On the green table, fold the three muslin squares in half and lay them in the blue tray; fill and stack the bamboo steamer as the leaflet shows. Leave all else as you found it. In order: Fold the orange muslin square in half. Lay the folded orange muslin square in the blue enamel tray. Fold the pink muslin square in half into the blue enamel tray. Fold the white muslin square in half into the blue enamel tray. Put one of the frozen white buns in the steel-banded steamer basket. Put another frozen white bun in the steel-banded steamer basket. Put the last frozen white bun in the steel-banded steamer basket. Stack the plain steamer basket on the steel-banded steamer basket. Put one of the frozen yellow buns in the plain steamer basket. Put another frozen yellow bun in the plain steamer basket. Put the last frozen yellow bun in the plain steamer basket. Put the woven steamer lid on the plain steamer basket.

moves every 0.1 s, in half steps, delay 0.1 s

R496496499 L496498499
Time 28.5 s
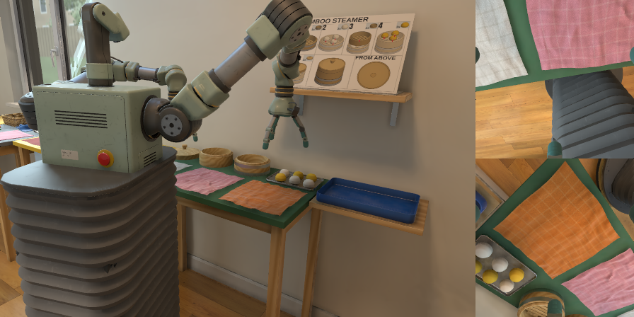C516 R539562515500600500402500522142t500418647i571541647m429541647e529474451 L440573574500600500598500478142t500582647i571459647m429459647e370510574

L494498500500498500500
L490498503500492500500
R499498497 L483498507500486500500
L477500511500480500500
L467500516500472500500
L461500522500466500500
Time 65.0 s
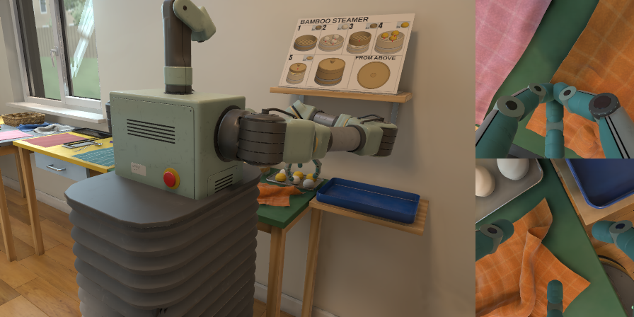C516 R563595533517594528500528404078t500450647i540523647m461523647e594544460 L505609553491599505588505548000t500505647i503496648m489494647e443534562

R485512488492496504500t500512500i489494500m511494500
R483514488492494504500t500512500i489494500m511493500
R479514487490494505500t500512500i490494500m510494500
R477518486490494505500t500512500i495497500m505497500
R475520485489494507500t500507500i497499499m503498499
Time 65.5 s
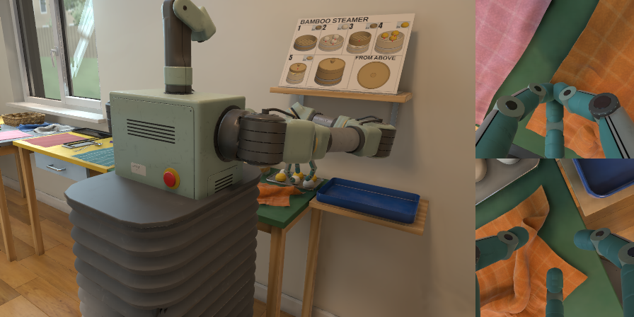C516 R560598531514596524503524403044t500466647i524514647m476514647e594545461 L505609553491599505588505548000t500505647i503496648m489494647e443534562

R474522485489492507500t500510497i486492494m515492494
R474522483487492506500t500505500i498499500m502499500
R472522482487492506500t500508498i492495497m508495497
R474522483487492506500t500500501i505503502m494503502
R472522482487492506500
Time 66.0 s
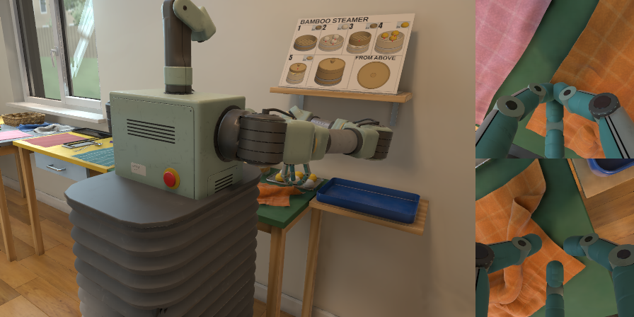C516 R555602528509598517507516402022t500478646i516509645m485509645e592547463 L505609553491599505588505548000t500505647i503496648m489494647e443534562

R474522483488492504500e490522511
R472522482488492504500
R472524482487492506500
R472524482487492506500
R474522483489492507500
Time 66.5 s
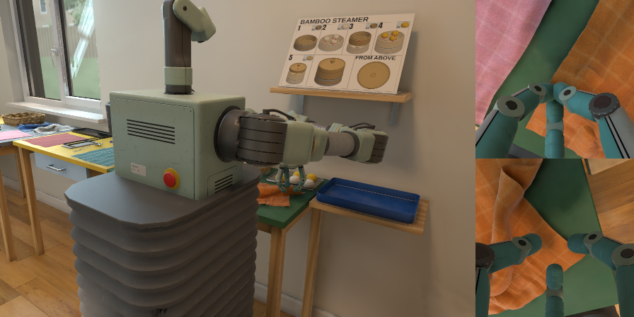C516 R550607525505599509511508401029t500477646i519511646m480511646e591551465 L505609553491599505588505548000t500505647i503496648m489494647e443534562

R475522485489492507500
R477524486490492505500
R481526487492494504500
R486526491495496502500
R492524493
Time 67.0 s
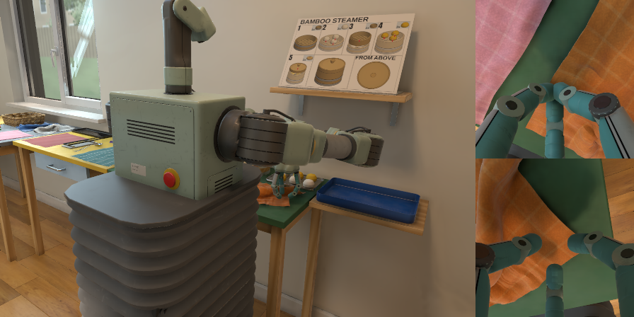C516 R546612522501600502517502401029t500477646i520511646m480511646e589554466 L505609553491599505588505548000t500505647i503496648m489494647e443534562

R497520497497498501500
R499518497
R499514497
R499512497
R498508499
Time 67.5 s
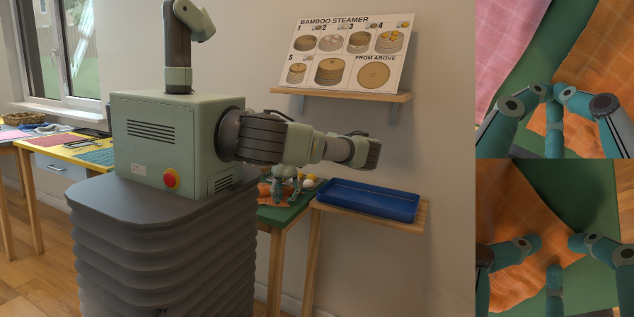C516 R545617521500600500518500402029t500477646i520511646m480511646e588556466 L505609553491599505588505548000t500505647i503496648m489494647e443534562

hold
hold
R498502495500504500500
R496502492500506500500i500500501
R494502487500510500500m499500501
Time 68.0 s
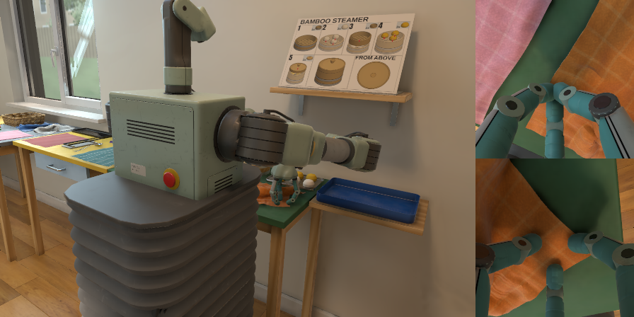C516 R545617521500600500517500401029t500477646i520511646m481511646e588557466 L505609553491599505588505548000t500505647i503496648m489494647e443534562

R491502482500512500500t500499501i500500501
R489502475500516500500
R487502470500520500500i499503501
R486502468499524502500t500501500
R486502468497526501500t500503499i499503500
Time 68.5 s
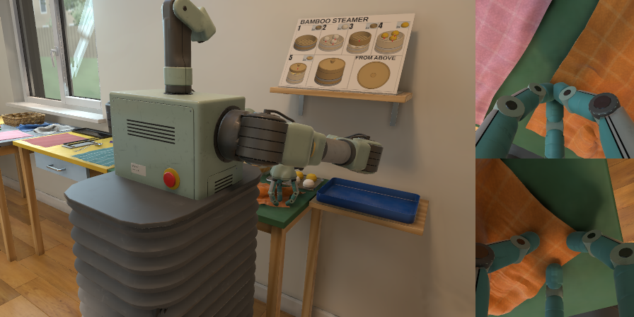C516 R544617519501600501508501400030t500475648i520510647m481511647e589558465 L505609553491599505588505548000t500505647i503496648m489494647e443534562

R486502466497526501500m499501501
R486502466498524499500i500504501m498502501
R486502466498524499500t500502499i500503501
R486502468500524500500t500502499i501503501
R486502468499526502500t500500499
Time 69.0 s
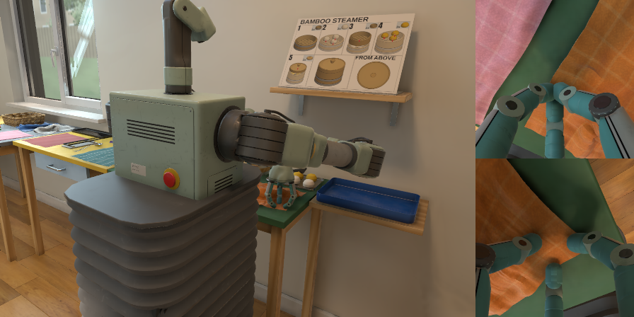C516 R541617513501600501492501400028t500478646i519511647m481510646e590560463 L505609553491599505588505548000t500505647i503496648m489494647e443534562

R486502468499524502500t500499500m497503501
R487502470497522501500m497504501
R486502472498520499500i501504501
R489502475498516499500
R492502480500512500500i502504501
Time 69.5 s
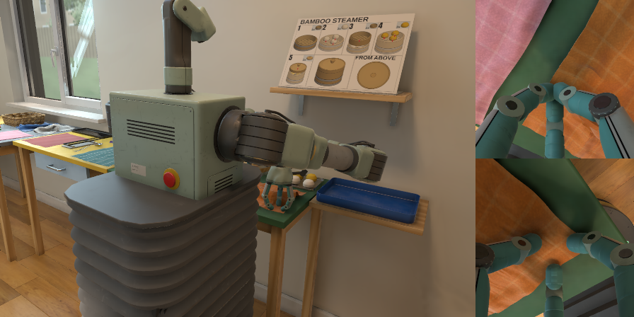C516 R539617508500600500477500403029t500477646i519511647m480511646e590562461 L505609553491599505588505548000t500505647i503496648m489494647e443534562

R494502485500508500500
Ri502505500m498504501
hold
Ri502504501
Ri501501501m500502501
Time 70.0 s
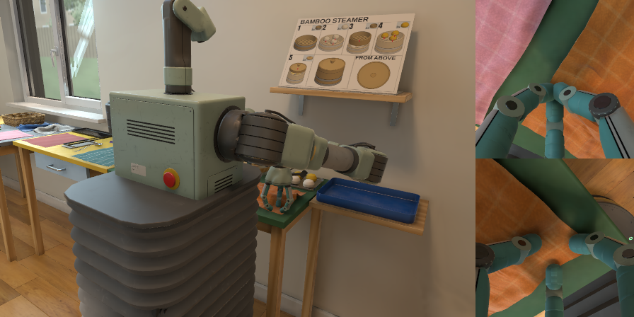C516 R539617507500600501473501404030t500477646i520513646m480511646e590563460 L505609553491599505588505548000t500505647i503496648m489494647e443534562

Rt500503499i496497499m505498499
Rt500507498i492494497m509496497
R498502495
R496500492m505498498
R495498490t500501500i499499500m501500500
R493498485t500493502i507504503m492504503
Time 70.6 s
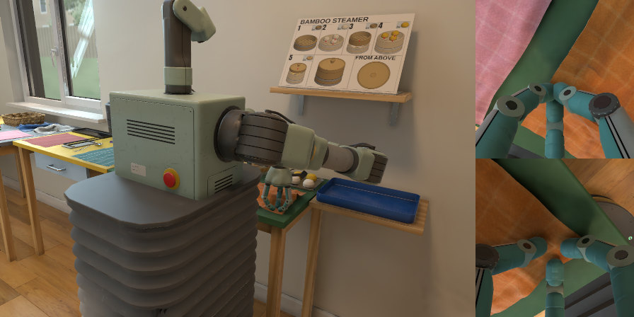C516 R538618506500600500473500404014t500483644i512507643m488507644e590563460 L505609553491599505588505548000t500505647i503496648m489494647e443534562

R491498484t500491503
R491498484t500492502
R491500484t500494502i504503502m496503502
Ri503502501m497503501
R492502491i503502501m498501500
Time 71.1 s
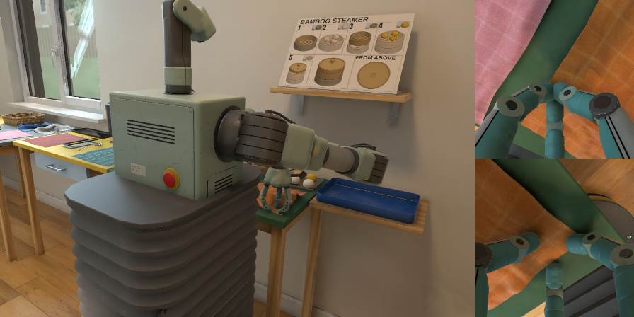C516 R537617504501600501472501404030t500474647i519511646m481511647e591564459 L505609553491599505588505548000t500505647i503496648m489494647e443534562

Ri503502501m499501500
Rt500501500
Rt500502500m501500500
Rt500503500
hold
R497502497t500504499
R497496497t500505499
R497488497
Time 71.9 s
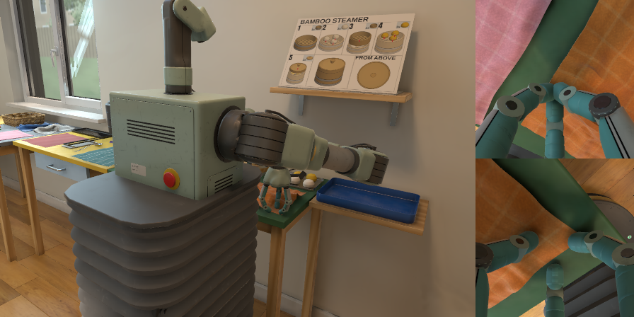C516 R537617503501600501472501404032t500474647i521511647m480512646e591564459 L505609553491599505588505548000t500505647i503496648m489494647e443534562

R497480497t500504499i501502501
R499474497t500501499i500501500
R499478497t500499500i499499500
hold
hold
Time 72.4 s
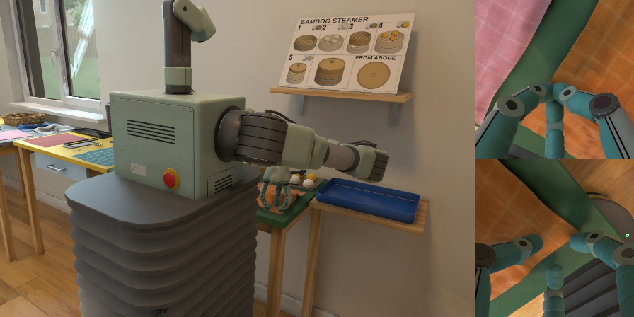C516 R537614503500600500473500404030t500478646i521512647m480512646e591562459 L505609553491599505588505548000t500505647i503496648m489494647e443534562

R498496499
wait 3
R505496504500498500500t500496500i503502499m496502500
R511496510500496500500t500487500i510506499m489506500
R520494522498492499500t500485500i513508500m487507500
R526492528498488499500
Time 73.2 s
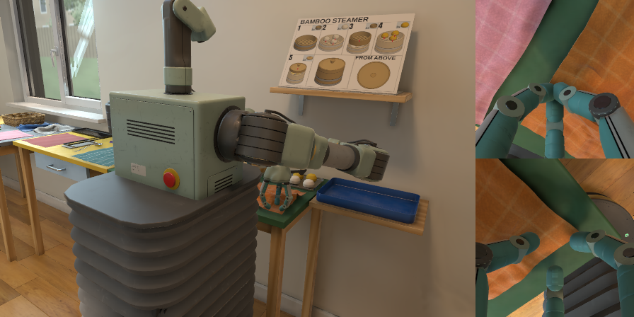C516 R537614504500600500473500404039t500472647i524513646m476514647e591561460 L505609553491599505588505548000t500505647i503496648m489494647e443534562

R535490539499486497500t500495500
R541488546499482497500
R548488552499480497500
R550488553499480497500e498478512
R551488555499480497500e495480515
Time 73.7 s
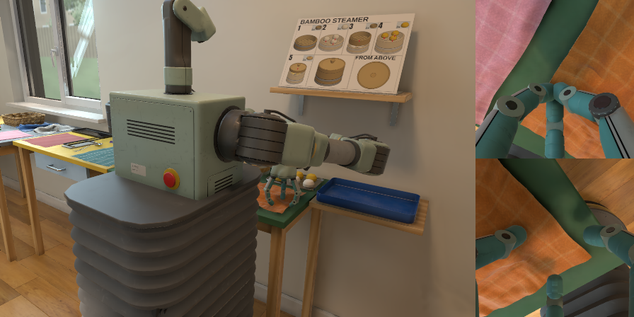C516 R544612511501600499483499402061t500461647i534519647m467519647e592557461 L505609553491599505588505548000t500505647i503496648m489494647e443534562

R550490553499480497500
R543498547499482497500
R535510535501486498500
R520518522
R509520510
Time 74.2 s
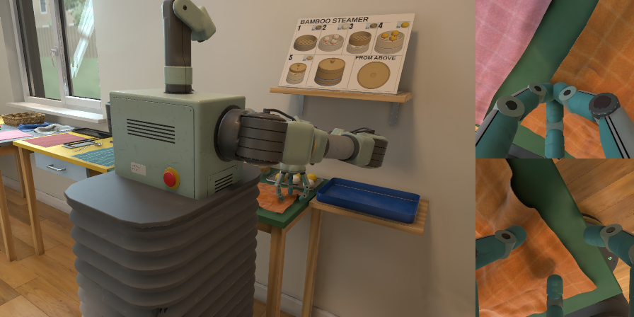C516 R553612521503600498495498400061t500461647i534520647m467519647e591553464 L505609553491599505588505548000t500505647i503496648m489494647e443533562

R503516503
hold
hold
hold
R499498497
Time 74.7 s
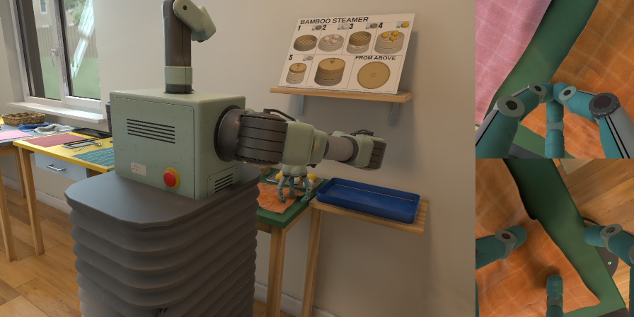C516 R555615523503600499497499400061t500461647i534520647m467519647e590555464 L505609553491599505588505548000t500505647i503496648m489494647e443533562

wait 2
R500498500 L501498498
R501498504 L503500497
R502502507 L508502496
R501504509 L510504497
R502508507 L510506495
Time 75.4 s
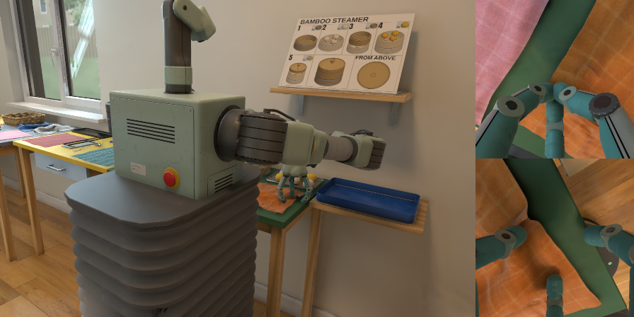C516 R555615523503600499497499400061t500461647i534520647m467519647e590555464 L506610552491599505588505548000t500505647i503496648m489494647e444534562

R501510504 L510506495
R499510502 L510504495
R499508502 L508502496
L505500498
R500504500t500499500m499500500
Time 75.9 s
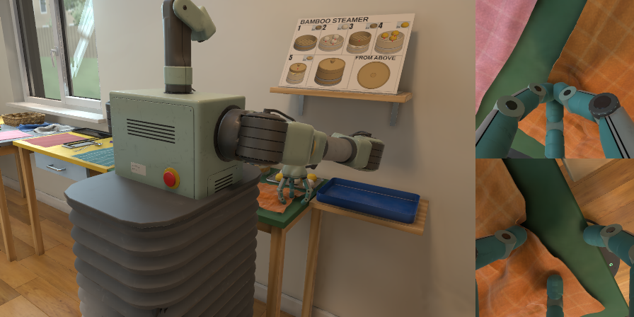C516 R555617524503600499497499400061t500462647i534520647m467520646e589556465 L508611552491599505588505548000t500505647i503496648m489494647e446535561

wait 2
Rt500498500
Rt500510501i491495500m509494501
Rt500513500i488493500m510493501
R499504497t500512500m511493501
Rm510493499
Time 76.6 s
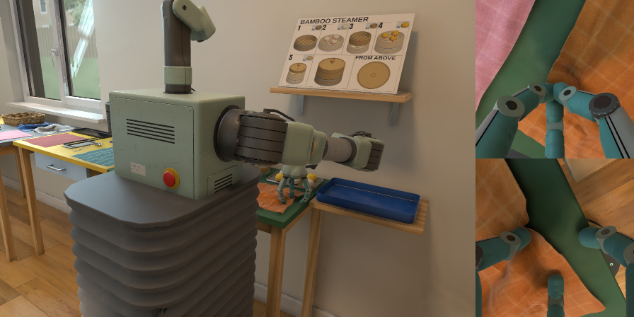C516 R555617524502600499497499400050t500469647i527516647m468520647e589556465 L508611552491599505588505548000t500505647i503496648m489494647e447535561

hold
hold
hold
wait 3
R502498501498500493500t500490500i508505500m500498499
R499494502497500490500t500482500i516509500m492503498
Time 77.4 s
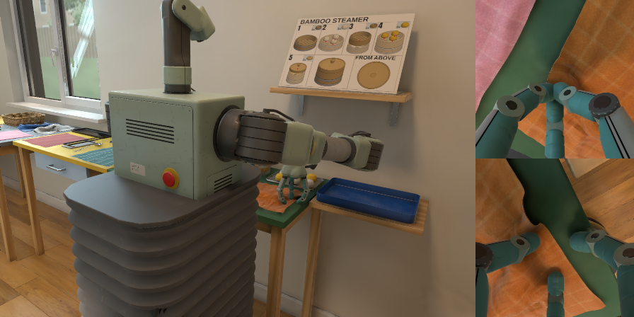C516 R554617524502600498497498400041t500475647i522513647m470519648e589556465 L508611552491599505588505548000t500505647i503496648m489494647e447535561

R497492501497500490500t500475500i522512500m483508498
R496492499t500480500i517510500m480510498
R499492496t500486499m489506499
Rt500495499m497502500
Rt500499500m502500501
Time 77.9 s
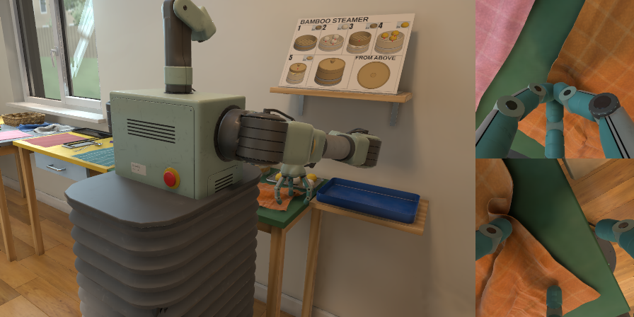C516 R555616524506600496497497400091t500446646i544526647m452527646e588554467 L508611552491599505588505548000t500505647i503496648m489494647e447535561

R501496496t500501501
R503498497
Rt500501500
R502498494
R502496494 L499498497
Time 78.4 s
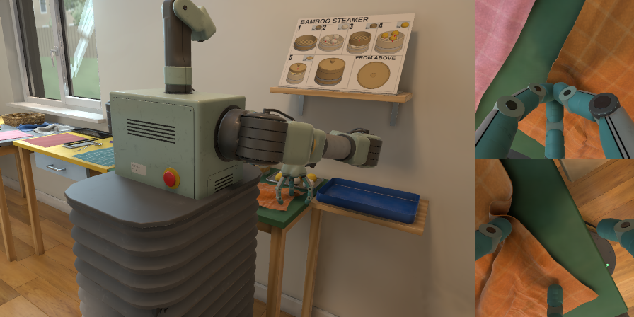C516 R555616524506600496497497400090t500447647i545526647m454527647e589554466 L508611552491599505588505548000t500505647i503496648m489494647e447535561

hold
R503496497
hold
R503498497
hold
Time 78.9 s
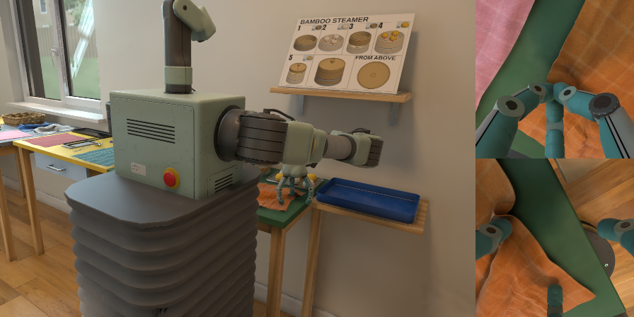C516 R556616524506600496497497400089t500447647i545526647m454527647e589554466 L508611552491599505588505548000t500505647i503496648m489494647e447535561

R501498496
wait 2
R499500497
hold
R499502497
R499502497
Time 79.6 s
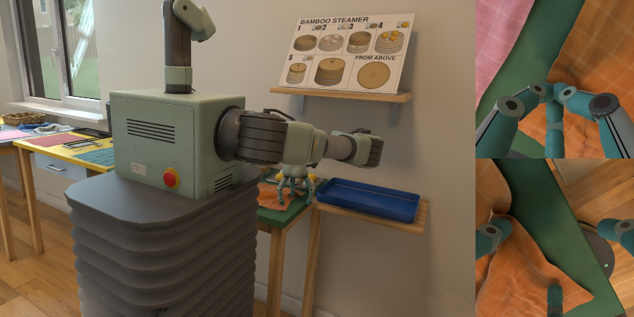C516 R556616523506600496497497400089t500447647i545526647m454527647e589554465 L508611552491599505588505548000t500505647i503496648m489494647e447535561

hold
hold
hold
R499498497506500496500
R498494495513500492500
R496490494522500486500m500499500
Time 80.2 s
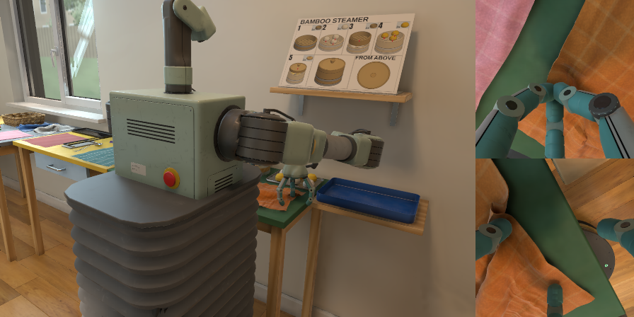C516 R556617523506600497497497400089t500447647i545526647m454527647e589554465 L508611552491599505588505548000t500505647i503496648m489494647e447535561

R494488492527500482500
R496488492530500481500
R496488492527500482500
R494490492522500486500e508492490
R493494489517500489500e506488494
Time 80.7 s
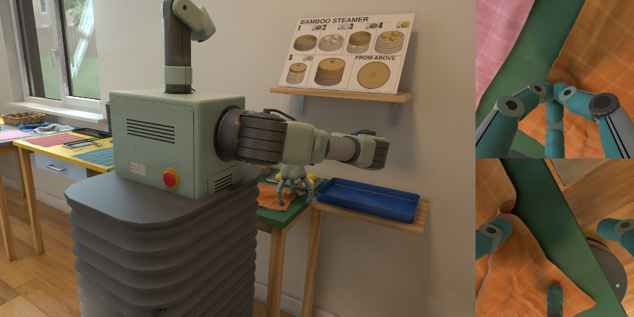C516 R556615523516598512497513401090t500447647i545526647m454527646e592554462 L508611552491599505588505548000t500505647i503496648m489494647e447535561

R492496487e505484498
R493498485e505484498
R491498482m500500501e505484498
R489498482e502486501
R488498479m499503501e503490499
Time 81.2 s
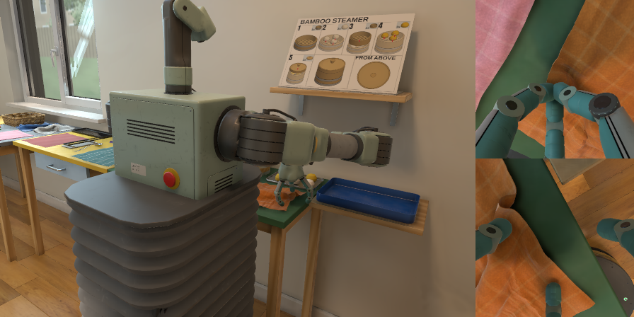C516 R555614521520596519498520402088t500447647i545526647m455524646e593551460 L508611552491599505588505548000t500505647i503496648m489494647e447535561

R488498479
R488500479m497504500
R490500480
R489500482m496505500
R489500482m496506500
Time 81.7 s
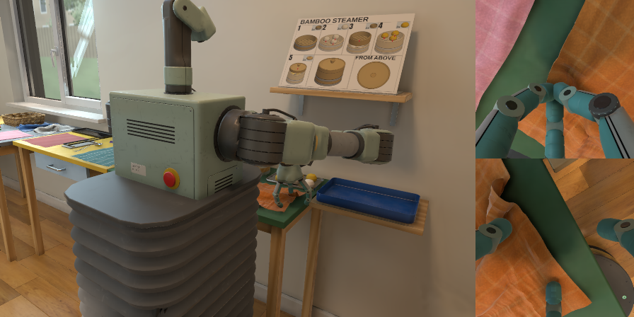C516 R553614517520596520498520402087t500447647i545526647m456524647e594550460 L508611552491599505588505548000t500505647i503496648m489494647e447535561

R491500482m495506500
R491500484m495506500
R492500487m494506500
R493500489m494507500
hold
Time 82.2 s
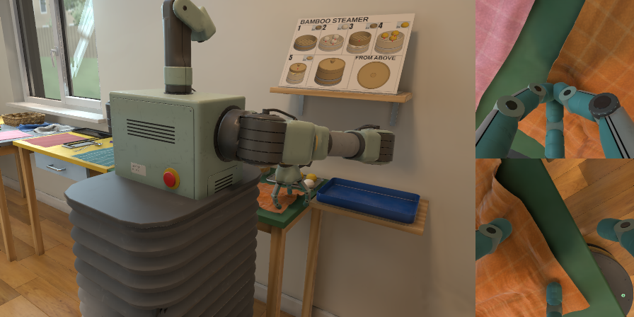C516 R552614514520596520498520402088t500447647i545526647m456525647e594550459 L508611552491599505588505548000t500505647i503496648m489494647e447535561

hold
R498500495m494507500
hold
Rm493507500
hold
Rt500497500i503502500m491508499
R499496497m490509499
R499494497m490509499
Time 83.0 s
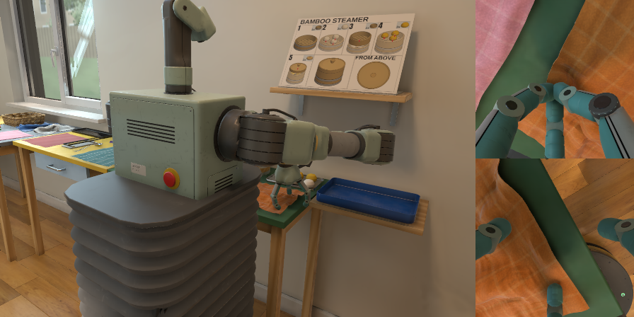C516 R551614514520596520498520402092t500446647i547527647m454527647e594550459 L508611552491599505588505548000t500505647i503496648m489494647e447535561

R500488500m491508499
R501484504497500501500m493505499
R506484513495500502500
R510484520494500504500m502497501
R514490526492500506500m506494501
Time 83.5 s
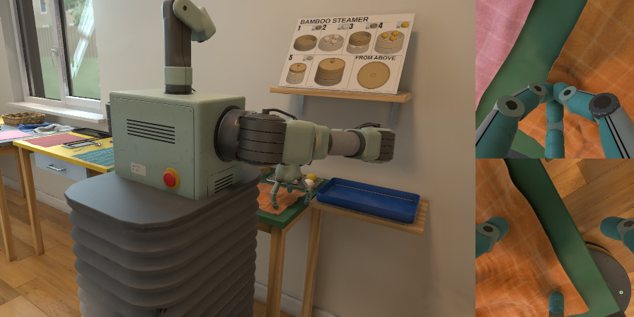C516 R552612514519596518498519402101t500444647i548528647m445534645e594549459 L508611552491599505588505548000t500505647i503496648m489494647e447535561

R516492529489500507500
R516494529489500507500
R516494529489500507500m502498500
R514494528489500507500
R514494526489500507500
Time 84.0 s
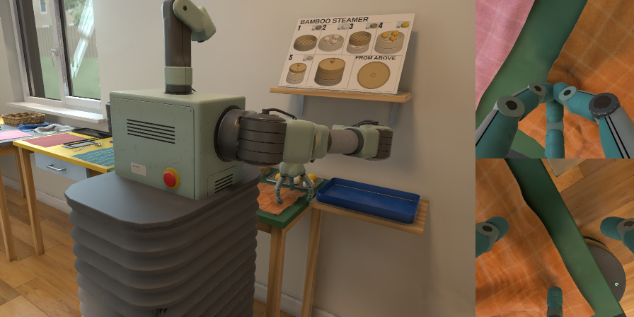C516 R555611520515598511497512401096t500444647i548528647m451528646e593547461 L509611552491599505588505548000t500505647i503496648m489494647e447535561

R515496524489500507500
R514498522489500507500
R508504513489500507500
R502510507489500507500
R498516499489500507500
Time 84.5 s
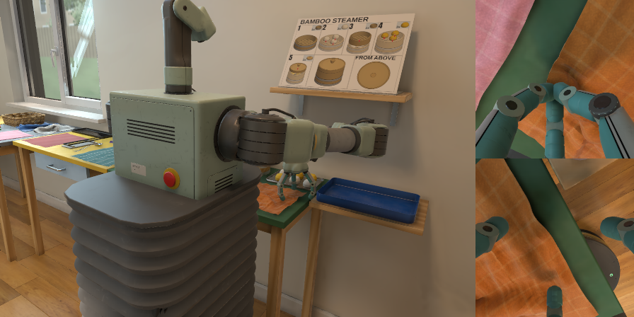C516 R557611524511599503497504400096t500444647i548528647m451528646e591546464 L509611552491599505588505548000t500505647i503496648m489494647e447535561

R496520494489500507500
R495520490492500506500
R495520490492500504500
R494518492
R496514494497500501500
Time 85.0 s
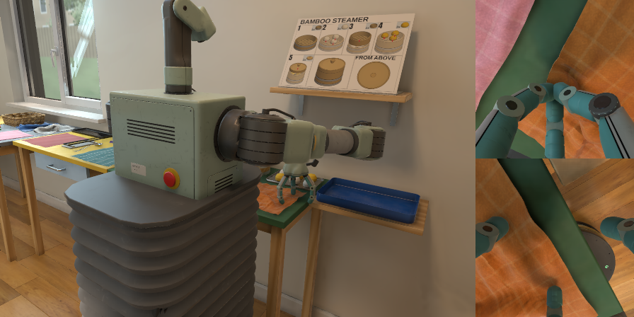C516 R557615523507600497496497400096t500444647i548528647m451528646e590548466 L509611552491599505588505548000t500505647i503496648m489494647e447535561

hold
hold
hold
Rt500503500i497498500m504498501
R496498499t500511500i491494500m511494501
R496500501i490494500m511494500
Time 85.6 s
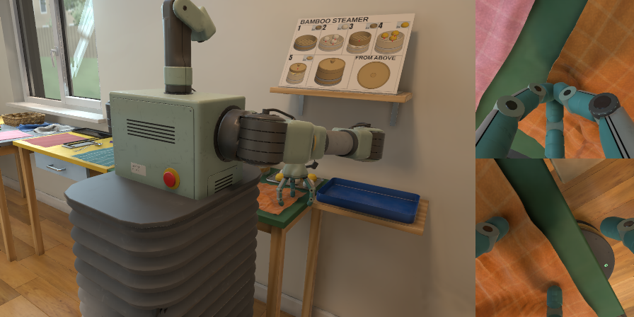C516 R556617523506600496496496400095t500445647i548528647m452528646e590550466 L508611552491599505588505548000t500505647i503496648m489494647e447535561

R496500501t500510500i490494500
R496500501t500504500i496497500m509495500
R497500501t500505500i496498500m504497500
R496500501m504497500
R497500503m504497500
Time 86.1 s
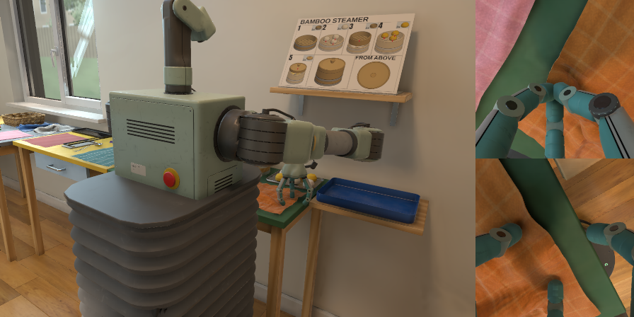C516 R555617523506600496497496400071t500457647i537521647m461524647e590550466 L508611552491599505588505548000t500505647i503496648m489494647e447535561

R495500502
hold
R497500503m503495500
R497500503t500511497i487492496m511490497
Rt500519494i476486491m521484493
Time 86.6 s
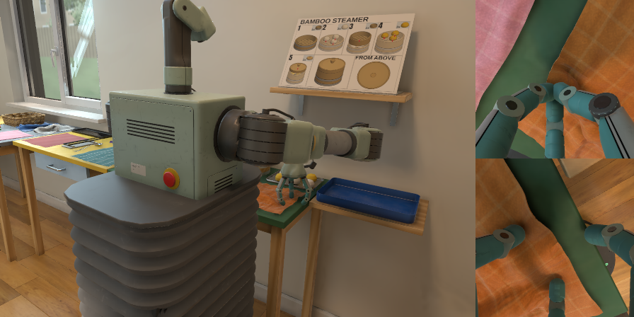C516 R555617523506600496497496400067t500460647i535520647m463525647e589550467 L508611552491599505588505548000t500505647i503496648m489494647e447535561

Rt500516496i480488493m518488495
Rt500490503i511506503m493504503
R497496497i519511506
hold
Rt500493501m492504501
